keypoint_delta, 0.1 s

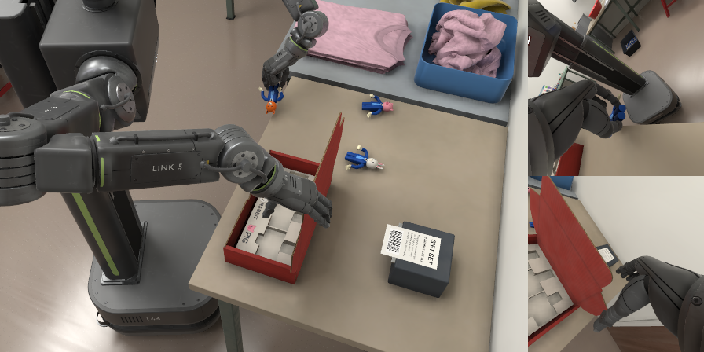R 53 715 483, 0 100 0, 100 0 3, 81, tips 13 -10 103, 18 89 104, 3 90 105, -11 90 102, -24 88 86. L 30 921 1039, 2 98 -18, 98 1 19, 7, tips 6 -28 102, 19 -57 106, 6 -38 52, -9 -36 47, -18 -35 43. Base. Camera 1760, 0 79 62, 100 0 0

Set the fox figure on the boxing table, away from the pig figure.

R500500500500501499500501499 L505480431501499504518499497t510475488i498527489m500500500r500501500l500500500 B500500500
